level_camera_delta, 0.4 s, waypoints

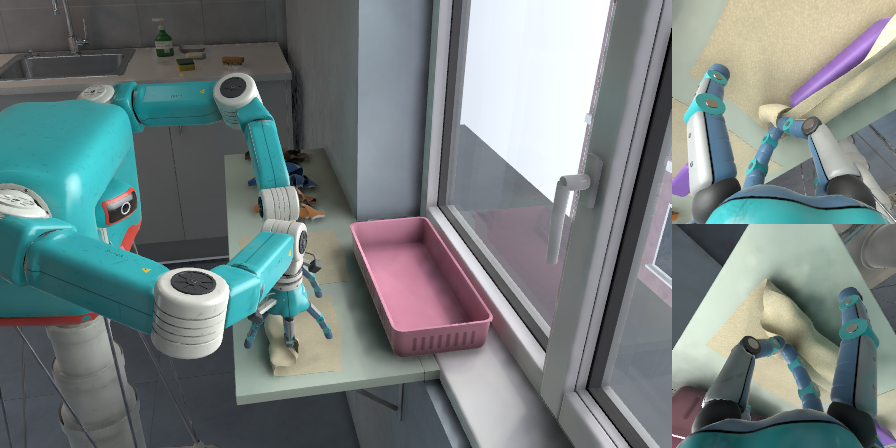R -95 732 923, 0 100 0, -17 0 98, 0, tips 0 -8 123, 76 0 122, 0 4 122, -76 0 122. L -117 733 1061, -1 100 0, 17 0 -98, 0, tips 0 0 120, 75 0 122, 0 -8 123, -81 0 120. Base. Camera 768, 0 47 88, 100 1 0

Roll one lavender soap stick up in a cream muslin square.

R508500501500500500500t500520485i501500499m500472476r499500499 L509501501500500500500t500483487i500500500m500530476r496500497 B500500500
